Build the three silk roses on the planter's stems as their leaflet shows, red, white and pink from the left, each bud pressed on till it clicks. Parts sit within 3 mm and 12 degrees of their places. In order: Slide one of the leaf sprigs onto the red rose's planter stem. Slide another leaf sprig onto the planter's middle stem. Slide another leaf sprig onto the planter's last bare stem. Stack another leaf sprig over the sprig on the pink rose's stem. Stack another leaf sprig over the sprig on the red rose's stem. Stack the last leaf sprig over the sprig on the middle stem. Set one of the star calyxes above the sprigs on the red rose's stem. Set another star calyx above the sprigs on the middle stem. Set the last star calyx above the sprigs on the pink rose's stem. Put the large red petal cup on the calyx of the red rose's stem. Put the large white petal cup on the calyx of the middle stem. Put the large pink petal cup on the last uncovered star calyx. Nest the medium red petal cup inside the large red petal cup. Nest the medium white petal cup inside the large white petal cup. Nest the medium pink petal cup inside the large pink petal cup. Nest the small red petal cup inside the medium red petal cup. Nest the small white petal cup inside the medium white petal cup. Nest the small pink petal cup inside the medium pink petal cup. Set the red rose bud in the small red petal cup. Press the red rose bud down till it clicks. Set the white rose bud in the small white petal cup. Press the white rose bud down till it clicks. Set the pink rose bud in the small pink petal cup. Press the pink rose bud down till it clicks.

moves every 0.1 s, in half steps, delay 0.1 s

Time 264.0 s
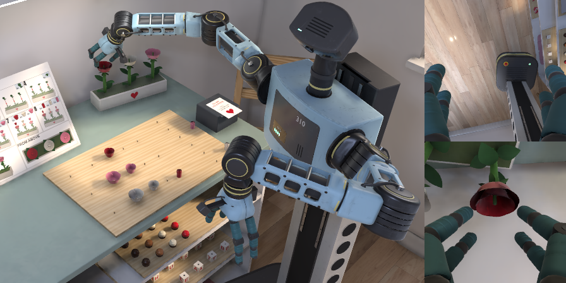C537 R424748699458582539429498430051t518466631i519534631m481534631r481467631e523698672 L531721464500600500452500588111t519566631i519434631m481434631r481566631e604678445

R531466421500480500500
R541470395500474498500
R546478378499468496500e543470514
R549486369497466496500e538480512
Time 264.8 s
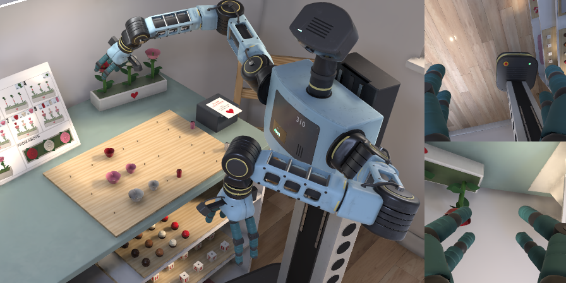C537 R435742664449583525454499411053t518465631i519535631m481535631r481465631e535689676 L531721464500600500452500588111t519566631i519434631m481434631r481566631e604678446

R551508365497464496500e500502500
R550510363497464496500
R550514363499464496500
R550516363499464496500
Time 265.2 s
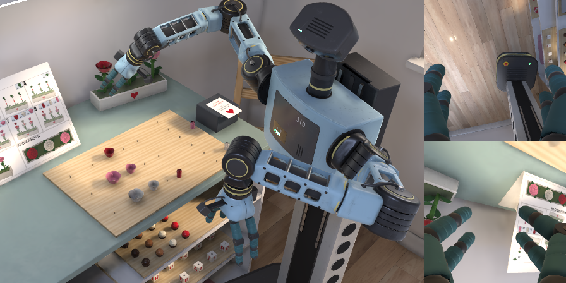C537 R442743644447583516470499405053t518465631i519535631m481535631r481465631e535689676 L531721464500600500452500588111t519566631i519434631m481434631r481566631e604679446

R549520365500464498500
R549524365500464498500
R549528365498464498500
R549532367499464496500
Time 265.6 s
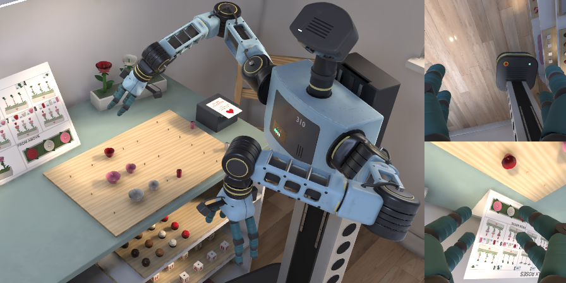C537 R449747621446584505490500401053t518465631i519535631m481535631r481465631e530692675 L531721464500600500452500588111t519566631i519434631m481434631r481566631e604679446

R549536369499464496500
R550542371499466496500
R548546374500466498500
R546552376500466498500
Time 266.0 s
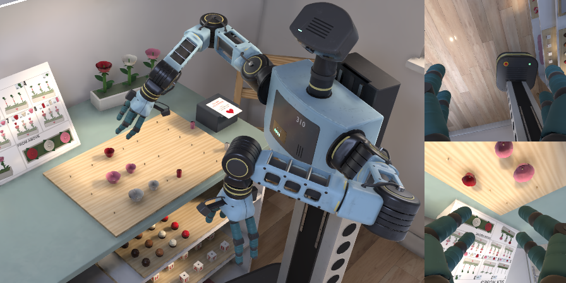C537 R457753599448585495510500401053t518465631i519535631m481535631r481465631e520701670 L531721464500600500452500588111t519566631i519434631m481434631r481566631e604679446

R547560380500464498500
R544572388500464498500
R541582399500466498500e461570439
R532588418500470498500e475562451
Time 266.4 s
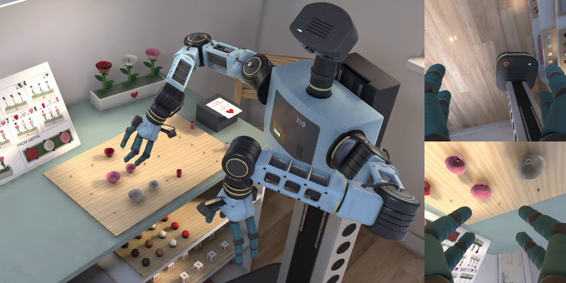C537 R464764576452586484532500405053t518465631i519535631m481535631r481465631e508718658 L531721464500600500452500588111t519566631i519434631m481434631r481566631e604679446

R525584440500476500500e484550462
R517568465500484500500
R510546484500490500500
R505524495
